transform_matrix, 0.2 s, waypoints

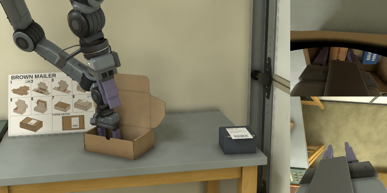R 428 -284 1178, 23 8 -97, 31 -95 0, 40. L 396 331 839, 10 12 -99, 77 -63 0, 63. Base. Camera 462 -1368 1471, 5 97 -26, 100 -6 -3
right matrix: 0.921 0.314 0.230 0.428 0.304 -0.949 0.078 -0.284 0.243 -0.002 -0.970 1.178; gripper: 0.040
left matrix: 0.627 0.773 0.098 0.396 0.763 -0.634 0.122 0.331 0.156 -0.001 -0.988 0.839; gripper: 0.063
base: 0.000 0.000 0.000

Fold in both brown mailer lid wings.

right matrix: 0.900 0.375 0.222 0.433 0.365 -0.927 0.087 -0.284 0.239 0.002 -0.971 1.172
left matrix: 0.627 0.773 0.098 0.396 0.763 -0.634 0.122 0.331 0.156 -0.002 -0.988 0.848
